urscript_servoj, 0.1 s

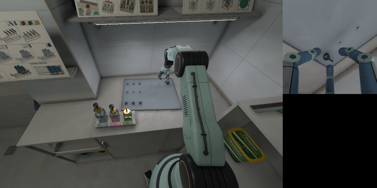R joints 23 54 60 1 53 -18, 627 -269 940, 11 -7 -99, 99 -8 12, 46, tips 0 -31 146, 26 16 147, -27 16 147. Torso joints 313. Base. Camera 41 182 1562, 61 -24 -76, -37 -93 0
servoj([0.3956, 0.9435, 1.0555, 0.0181, 0.9328, -0.3197])
rq_move(172)
set_thumb([0.000, -0.031, 0.146])
set_index([0.026, 0.016, 0.147])
set_middle([-0.027, 0.016, 0.147])
set_torso([0.313])
set_base([0.000, 0.000, 0.0000])

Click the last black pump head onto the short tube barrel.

servoj([0.4496, 1.0924, 0.8332, 0.0368, 0.9770, -0.1600])
set_base([0.000, 0.000, 0.0001])
